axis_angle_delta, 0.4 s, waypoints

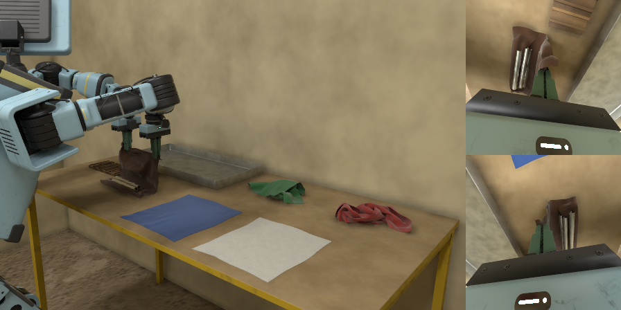R 551 -103 941, 1 0 -100, -100 0 -1, 3. L 549 69 944, 0 -1 -100, 100 1 0, 2. Base. Camera -471 -1357 1366, 73 63 -26, 65 -76 1

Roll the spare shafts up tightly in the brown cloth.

right position: -0.4 0.0 0.3; rotation: 0.08 0.99 -0.07 0.1; gripper: 0.6
left position: -0.3 0.0 0.3; rotation: 0.49 0.85 -0.19 0.2; gripper: 0.0
